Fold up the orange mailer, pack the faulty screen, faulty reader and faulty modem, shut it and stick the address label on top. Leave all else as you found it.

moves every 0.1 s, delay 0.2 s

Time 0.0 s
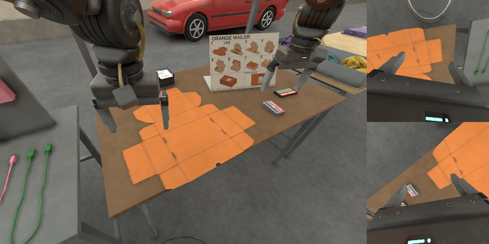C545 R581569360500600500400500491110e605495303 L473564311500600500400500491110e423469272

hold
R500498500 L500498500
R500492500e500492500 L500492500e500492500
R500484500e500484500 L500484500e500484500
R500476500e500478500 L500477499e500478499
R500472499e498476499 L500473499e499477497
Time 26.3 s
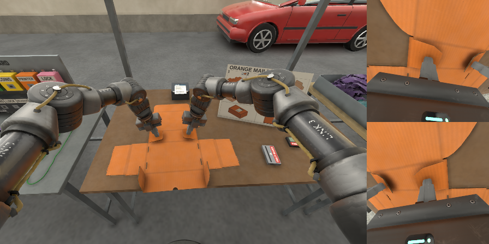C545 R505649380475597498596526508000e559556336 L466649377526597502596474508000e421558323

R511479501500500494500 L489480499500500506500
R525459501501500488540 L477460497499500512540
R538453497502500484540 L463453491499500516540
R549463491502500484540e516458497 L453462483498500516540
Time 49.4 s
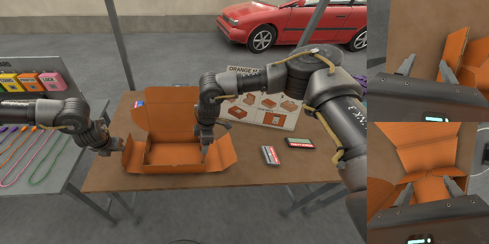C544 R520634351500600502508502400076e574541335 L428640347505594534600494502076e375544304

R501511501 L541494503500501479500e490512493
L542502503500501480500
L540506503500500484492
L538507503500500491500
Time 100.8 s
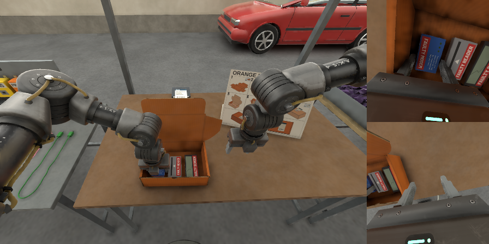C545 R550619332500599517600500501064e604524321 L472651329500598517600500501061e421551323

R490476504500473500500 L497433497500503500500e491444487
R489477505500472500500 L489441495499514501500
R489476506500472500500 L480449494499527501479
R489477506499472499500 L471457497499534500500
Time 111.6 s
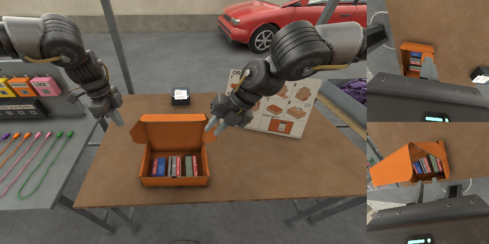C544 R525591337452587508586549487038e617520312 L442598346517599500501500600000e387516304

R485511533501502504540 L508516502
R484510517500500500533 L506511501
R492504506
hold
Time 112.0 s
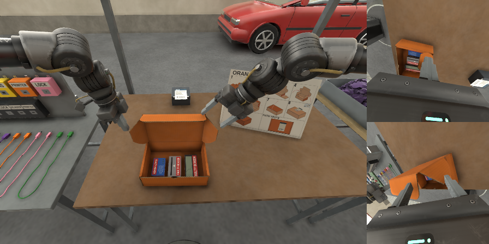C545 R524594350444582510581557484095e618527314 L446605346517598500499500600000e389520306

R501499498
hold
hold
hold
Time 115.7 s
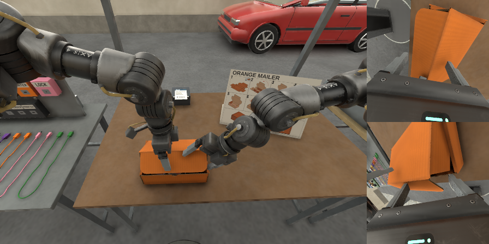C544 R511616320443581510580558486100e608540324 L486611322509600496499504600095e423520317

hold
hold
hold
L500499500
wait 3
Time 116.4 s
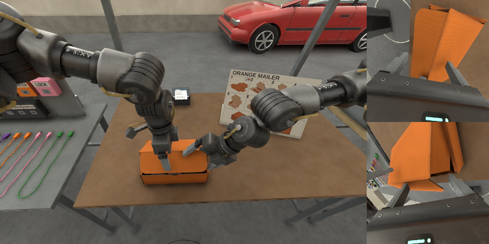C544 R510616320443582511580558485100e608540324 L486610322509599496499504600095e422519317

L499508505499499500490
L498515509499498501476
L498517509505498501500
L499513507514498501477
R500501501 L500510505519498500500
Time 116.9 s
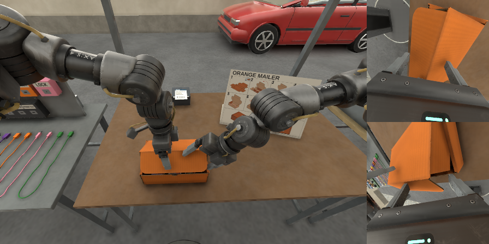C544 R510616320443582511580558485100e608540324 L486614324509600496497505600076e423522318

R502499500 L500508505520498500487
R509492501 L500506507519498501500
R518485503500499500460 L500505506517498501490
R532485509500494498500 L500502507511499501500
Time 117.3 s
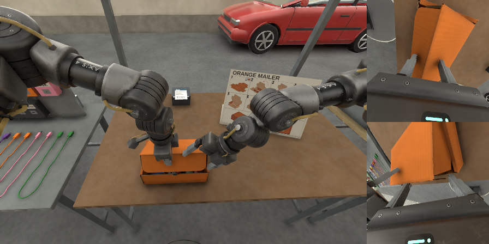C544 R511616320444582511580557485100e608540324 L486617327508598518494482598049e426522319

R542490514499489495500 L500501505
R548495520499485494500e534491472 L500501503499500500500
R547498522499484494500 L500504500e499500500
R531499515500489496500 L500507497
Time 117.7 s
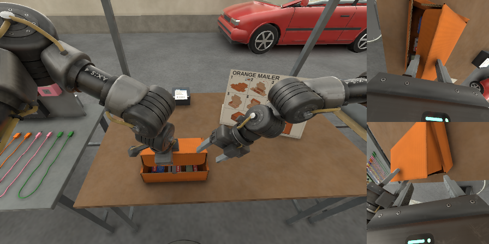C544 R522611324445584506583555491070e619536316 L486618329507594534493466594040e431522319

R512500506500496498500 L500511494499500500504
L500514492500500500500
R499500500 L500515492
L500510495
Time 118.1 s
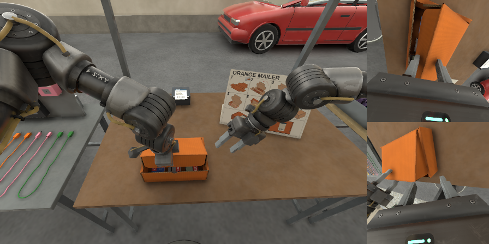C544 R535610329450586498586550504060e626534309 L486621327507594533493467594041e433524319

L500504498500500500500
L500501499
hold
hold
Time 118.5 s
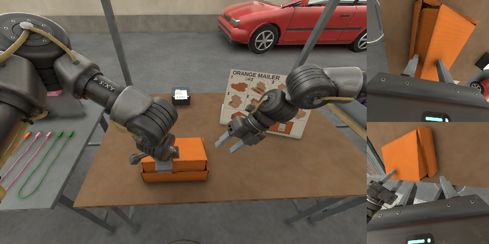C545 R535610329450586498586550504060e626534309 L486624326507594534493466594046e434525320

hold
L501504496493500499526
L502507492487499499538
L501509490484500499500
L500510489485501499500
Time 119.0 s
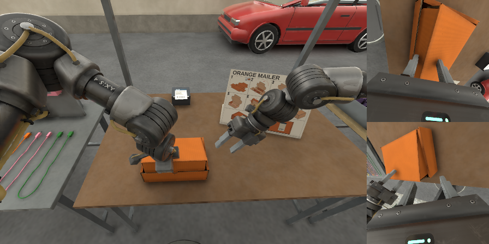C544 R535610329450586498586550504060e626534309 L486625325507595529493472596045e431527320

L500513492486501499500
L500515495487501499500
L500515498490501499500
L500513499493501499500
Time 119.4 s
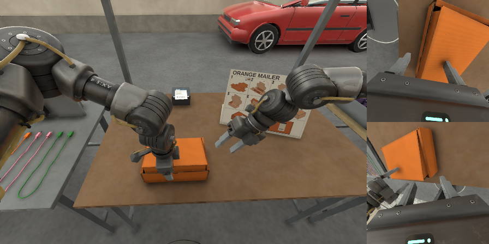C544 R535610329450587498586550504060e627534309 L486629321508599509494491599084e427533322

L500510499496500500500
L500506500
L500504500
L500502500500500500506
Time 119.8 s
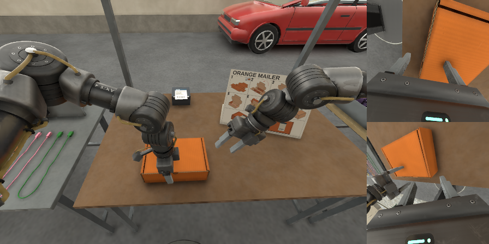C545 R535610329450587498586550504060e627534309 L487633320509600501494500600084e426537322

L500496499e500494499
L498486498499501500460e497486497
L490470498501505500460e488473493
L480460499505511500460
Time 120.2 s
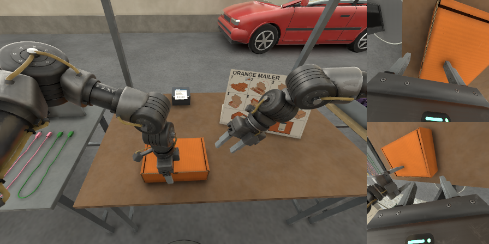C545 R535610329450587498586550504060e627534309 L486632320509600501494499600090e426534322

L467465505510522500460
L458478511514532501460
L453486515516537501460
L453487516517538501471
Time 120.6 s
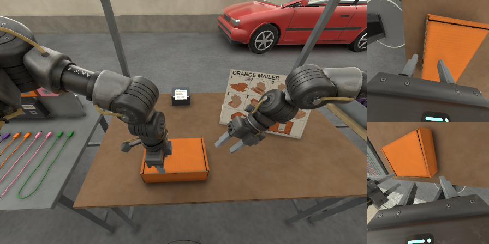C544 R535611329450586498586550504060e626534309 L479620321509599507511492599043e417524318

L453486516517538501500e436500472
L456487514517536501500e435504467
L472492508511523501500
hold
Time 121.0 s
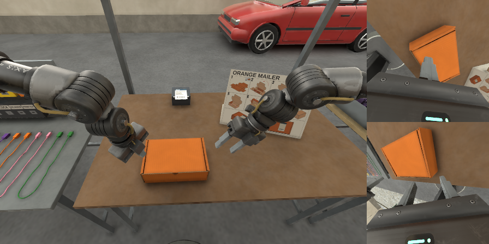C545 R535611329450586498586550504060e627534309 L458613328518595525563469571000e387522306

L501499501501502501500
hold
R499501504500501501500 L501500500500500500500
R488502521502509505500
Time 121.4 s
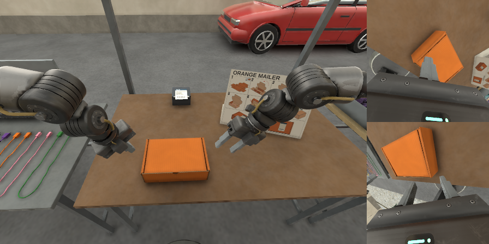C545 R535610329450587498586550504060e626534309 L453612329521593529573465559000e383522303

R479505541504518509500
R475507555505524512500
R475507558505526513500
R474506558505526514500e487522514
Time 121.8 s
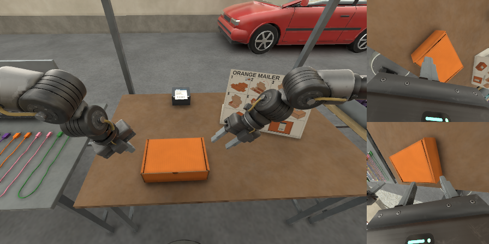C544 R530612340444582509582557492060e625540312 L453612329521593529573465559000e383523303

R473505558506526514500 L499500500
R473505558506526513500
R473506558506527513500
R473506559506527514500e469527520
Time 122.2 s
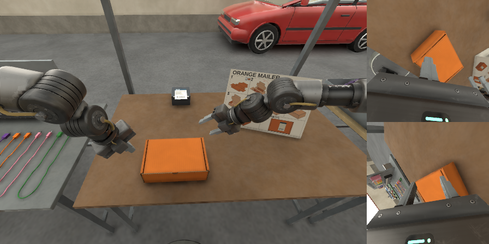C545 R519614364437569536562572470060e618549319 L453612329521593529573465559000e383523303

R474506558506526514500
R473505558506526513500
R473505557506526513500
R473506557506526514500
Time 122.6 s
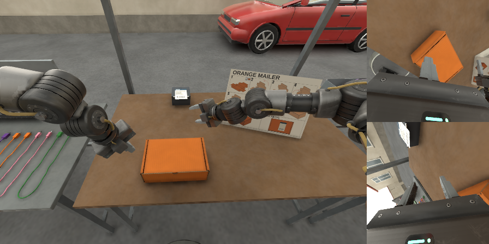C545 R510617384443556559538583459060e608558324 L453612329521593529573465559000e383522303

R475506554505525513500e445529513
R484503534503517508500
R494500513502507503500
R500499501
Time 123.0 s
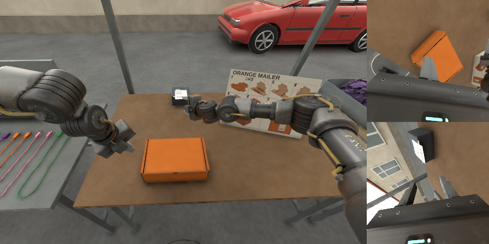C545 R498619410461541582504590457060e584572331 L453612329521593529573465559000e383522303

hold
hold
hold
R499500501
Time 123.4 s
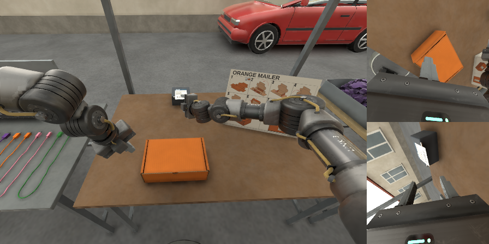C544 R498619411462540584502590457060e584572332 L453612329521593529573465559000e382523303

hold
R500499500
hold
hold
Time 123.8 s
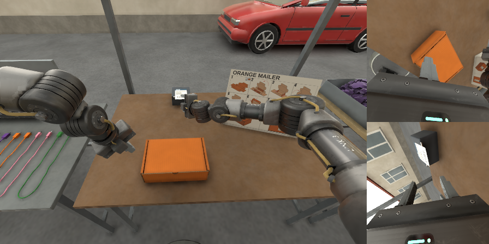C545 R498619411463540584502591458060e584572332 L453612329521593529573465559000e383523303

hold
B504500500
B516500500
B530500500
B537500500
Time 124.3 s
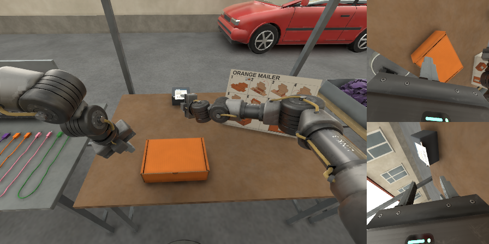C544 R498619411462540584502591458060e584572334 L453612329521593529573465559000e382523305

B531500500
hold
hold
hold
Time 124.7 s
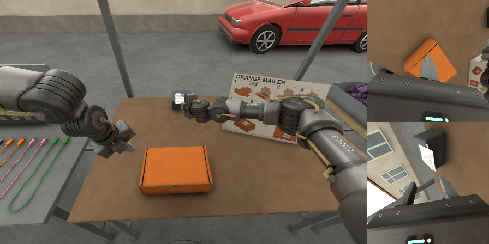C545 R498621410463541583502590457060e584572329 L453613328521594528573466559000e383522300

hold
hold
hold
hold
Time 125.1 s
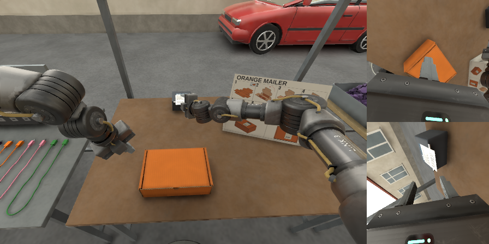C544 R498618411462539584502591458060e584572333 L453611329521593529573465559000e382522304

hold
L501497496
hold
R500500500500500500466
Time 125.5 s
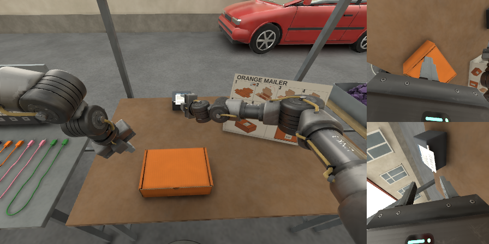C545 R498620411463540584502590457060e584572331 L453612329521594528573466559000e383522302

R500510505
R500521507
R501525509
R500523512
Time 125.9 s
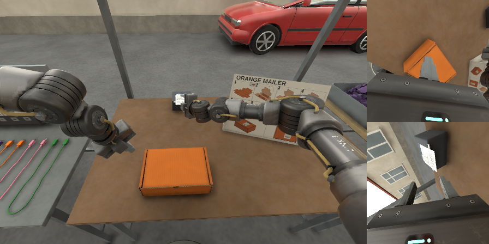C545 R498622412462540583502590457053e583574331 L453612329521593529573465559000e383523303

R500515511501501500500 L500500500
R500508506
hold
hold
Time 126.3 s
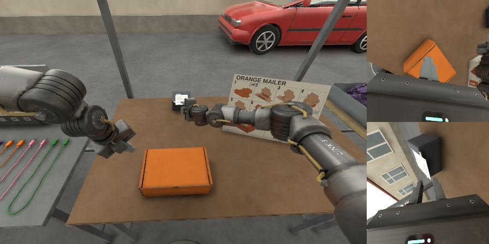C545 R498630416463540584502591458026e579579331 L453612329521593529573465559000e383523303

hold
hold
hold
R501500500
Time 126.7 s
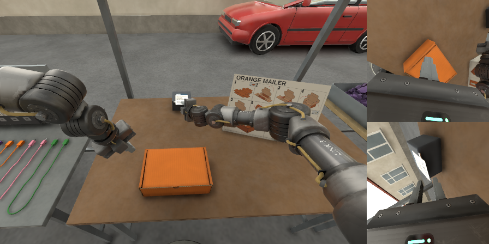C545 R498630416463539584502591458026e579579331 L453612329521593529573465559000e383523303

hold
hold
hold
R499503508500498500500
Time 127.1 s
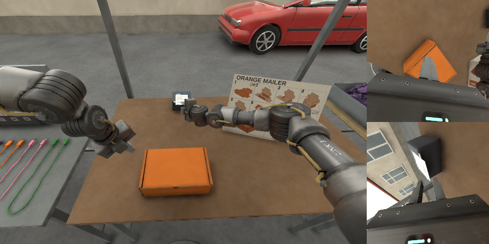C545 R498630416463540584502591458026e579579331 L453612329521593529573465559000e383523303

R499507517499496500500
R499508519
R499507516
R498506513
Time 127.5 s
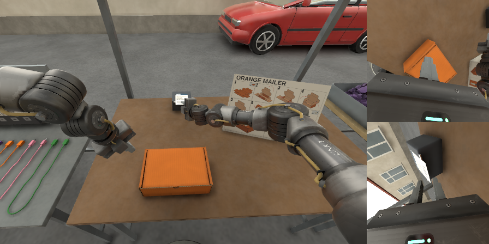C545 R498632421460540583503590457026e575580331 L453612329521593529573465559000e383523303

R499505513
hold
R500501503
hold
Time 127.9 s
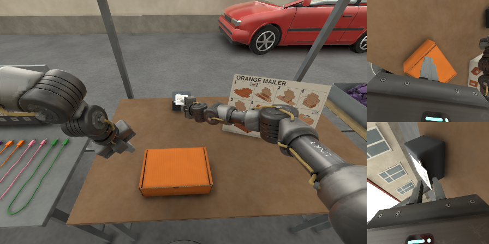C545 R497634426460540582503590457026e571581331 L453612329521593529573465559000e383523303

R500499500501500500474
hold
R500500500500500500500
hold
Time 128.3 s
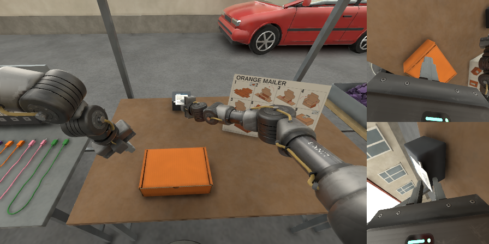C545 R497634427460540583503591458025e570582331 L453612329521593529573465559000e383523303

hold
hold
R500508498
R500506496
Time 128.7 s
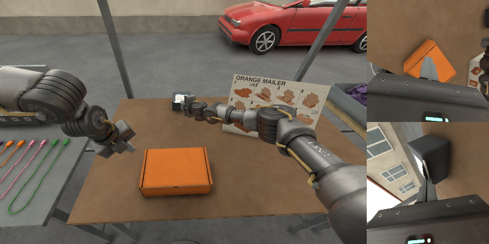C544 R497632428460538583502591460001e570581332 L453612329521593529573465559000e383523304

R501504494e504494501
R501501491
R501496487496499499500
R501491485495499499500
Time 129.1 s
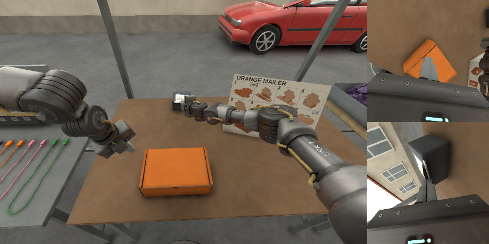C545 R497632426460538584502591460000e572580331 L453612329521593529573465559000e383523303

R501485485493500499500
R501479484491500499500
R501474483490500499500
R501468483488500499500
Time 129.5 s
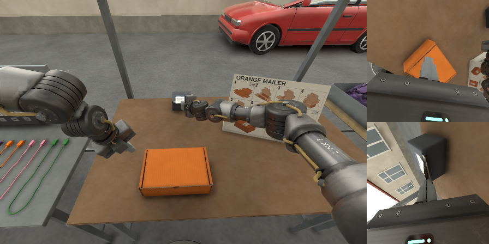C545 R498628421460544580503588453000e578574332 L453612329521593529573465559000e383523303

R501465487487500499500e502466505
R500464492486500499500
R500472496488500499500
R500485498
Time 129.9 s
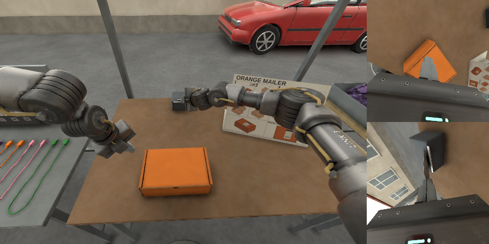C545 R498615415461557572504580440000e580562334 L453612329521593529573465559000e383523303

hold
hold
hold
R501491478500498500500
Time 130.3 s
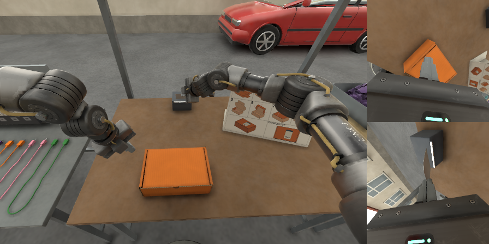C545 R498609414461563567505574433000e579558335 L453612329521593529573465559000e383523303

R502483457500496500500
R504478446500496500500e530488495
R505479445500496500500e525484494
R504479446500495500500e522482495
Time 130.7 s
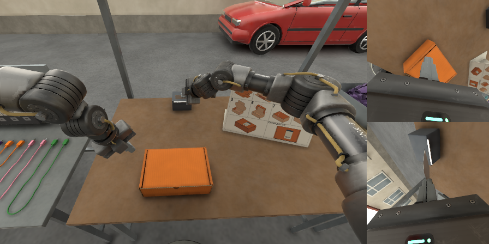C545 R499606406460563566507574433000e584556333 L453612329521593529573465559000e383523303

R503480446500495500500
R503479447499496500500
R503479446499496500500
R503479446500495500500
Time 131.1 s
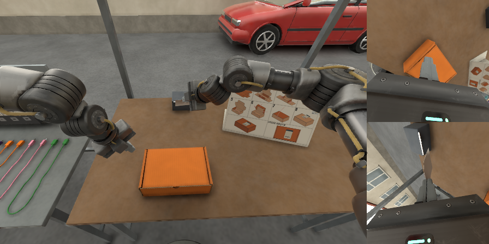C545 R500597384455563564510575434000e593550331 L453612329521593529573465559000e383522303

R504482449500496500500e502472496
R503488467
R501495487499499499500
hold
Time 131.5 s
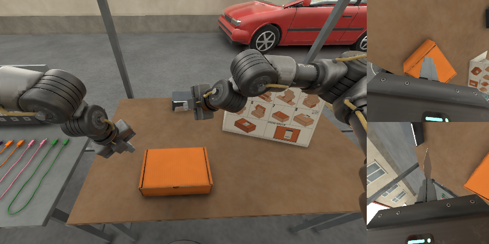C545 R502588360451562561514575435000e596539329 L453612329521593529573465559000e383523303

hold
hold
B492500495
B478500486
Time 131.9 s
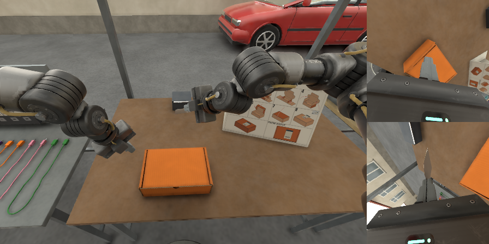C545 R502588359451563560515574434000e595538329 L453612329521593529573465559000e383523303

B461501476
B450501468
R503496493 L503496494 B443502464
B440502463
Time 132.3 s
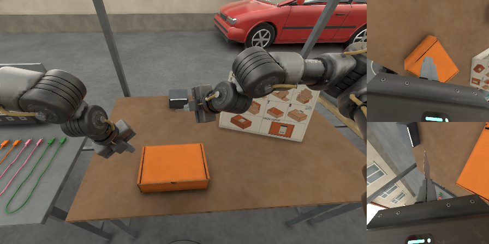C545 R502588359452564560515574434000e598538323 L453613329521594528573466559000e384523300

B443502465
B452501472
B465501479
B481500489
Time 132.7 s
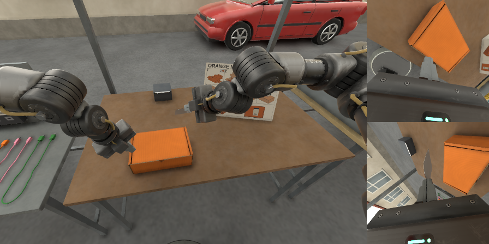C544 R502588359451563561515574435000e596538326 L453612329521593529573465559000e384523303

L498502503
R498503505
hold
hold
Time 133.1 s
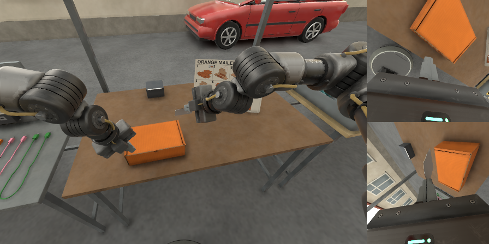C544 R502587359451563561515574435000e595538330 L453612330521593529573465559000e382523304

hold
hold
hold
hold
